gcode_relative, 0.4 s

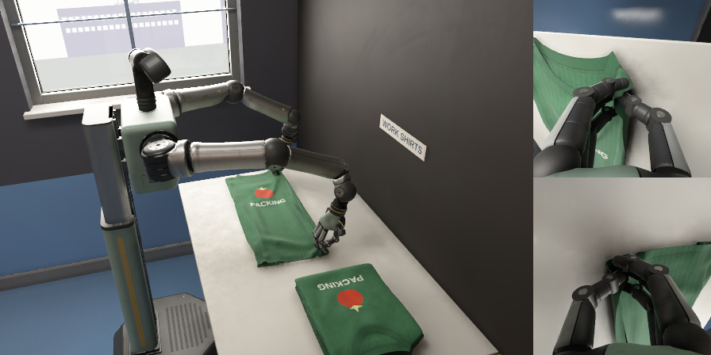R 595 -322 830, -32 -1 -95, -95 0 32, 0, tips 0 -2 141, 23 -3 142, 0 16 148, -23 2 144. L 604 283 829, -32 0 -95, 95 -1 -32, 0, tips 0 2 142, 23 1 142, 0 -15 148, -23 -2 144. Base. Camera 61 -1543 1874, 23 84 -49, 96 -27 -2

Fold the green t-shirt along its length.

T1 G91 G1 X6.0 Y0.0 Z0.1 A0.1 B-1.7 C-0.2 S8.9
T1 M100 (thumb) 0.0 -19.5 7.6
T1 M100 (index) 0.0 13.9 3.4
T1 M100 (middle) 0.0 8.4 3.5
T1 M100 (ring) 0.0 10.9 3.2
T2 G91 G1 X4.8 Y0.3 Z0.7 A0.3 B-1.8 C0.1 S8.0
T2 M100 (thumb) 0.0 19.8 6.8
T2 M100 (index) 0.0 -10.1 3.4
T2 M100 (middle) 0.0 -9.0 2.6
T2 M100 (ring) 0.0 -10.2 2.6
